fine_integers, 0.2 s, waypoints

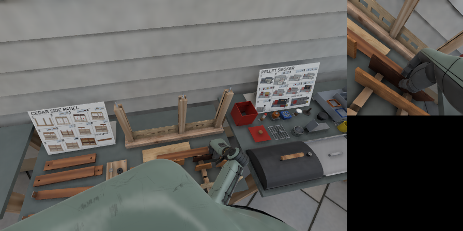R 448 314 771, -1 0 -100, 23 97 0, 3, tips 19 43 149, 27 66 151, 5 66 150, -17 64 146. Base. Head 63 54. Camera 64 66 1696, 27 53 -81, 89 -45 0
44785,31398,77069,-3685,-31096,-25,349,1939,4332,14944,2715,6608,15068,477,6574,14958,-1660,6363,14617,0,0,0,10991,9382

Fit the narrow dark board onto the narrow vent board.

44881,31663,80387,-3717,-31096,-34,52,2040,5592,14606,2652,5888,14828,495,6355,14866,-1583,6038,14521,0,0,0,10977,9384
